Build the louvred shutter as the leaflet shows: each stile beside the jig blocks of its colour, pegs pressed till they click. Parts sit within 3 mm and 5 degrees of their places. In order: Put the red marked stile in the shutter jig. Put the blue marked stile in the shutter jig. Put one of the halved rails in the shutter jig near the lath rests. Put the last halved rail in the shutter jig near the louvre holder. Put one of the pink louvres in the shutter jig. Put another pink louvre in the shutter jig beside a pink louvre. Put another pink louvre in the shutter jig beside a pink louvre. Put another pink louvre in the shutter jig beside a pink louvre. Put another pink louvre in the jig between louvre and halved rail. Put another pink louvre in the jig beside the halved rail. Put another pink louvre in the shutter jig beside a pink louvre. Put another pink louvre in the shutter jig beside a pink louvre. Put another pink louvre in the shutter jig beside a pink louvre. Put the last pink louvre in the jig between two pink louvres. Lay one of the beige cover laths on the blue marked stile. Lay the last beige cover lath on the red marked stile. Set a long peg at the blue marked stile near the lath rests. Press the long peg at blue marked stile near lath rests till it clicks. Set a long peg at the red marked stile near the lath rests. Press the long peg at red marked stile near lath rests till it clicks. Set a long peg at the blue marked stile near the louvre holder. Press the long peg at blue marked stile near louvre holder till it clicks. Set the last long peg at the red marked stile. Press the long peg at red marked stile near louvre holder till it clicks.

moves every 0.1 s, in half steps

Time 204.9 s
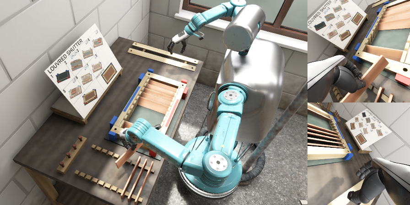C549 R550729547500600500401500486049t515514624i521579626m504579625e636676590 L490731384515597483564478427001t515462624i520445625m504446626e558678333

L531476612475558482500
L531486612475560484500
L533494613473560487500e398516576
L534504611472558489500e401508588
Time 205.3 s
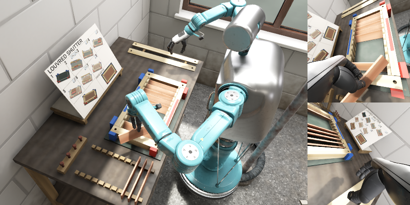C549 R550729547500600500401500486049t515514624i521579626m504579625e635676590 L496728407512590459526457413001t515462624i520445625m504446626e538682345

L536512612472558493500
L536520610470558497500
L538526611471558500500
L536530606472556502500
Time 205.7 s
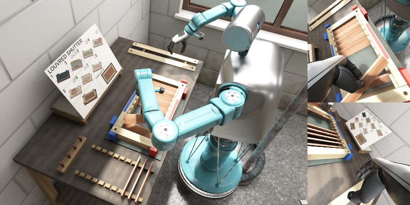C549 R550729547500600500401500486049t515514624i521579626m504579625e635676590 L503732429492579440490439421001t515462624i520445625m504446626e520685367

L535532599475554506500
L527532570481542507500t500486495m501507496
L510532529489524504500
L500526500496510500500
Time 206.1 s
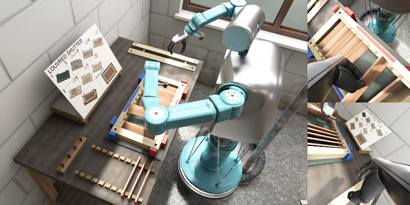C549 R550729547500600500401500486049t515514624i521579626m504579625e635676590 L506738440474571434474429434001t515462624i520445625m505446625e513688386

Le501498498
hold
hold
hold
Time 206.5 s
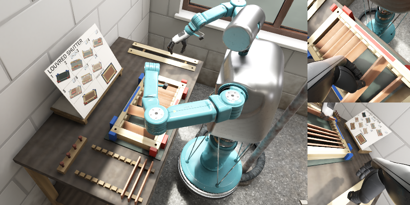C549 R550729547500600500401500486049t515514624i521579626m504579625e636676590 L506739440474571435473429434001t515462624i520445625m505446625e513687386

L500500500501508498500
L501502498502514496500
L500506496503514495500
L498510490500512496500
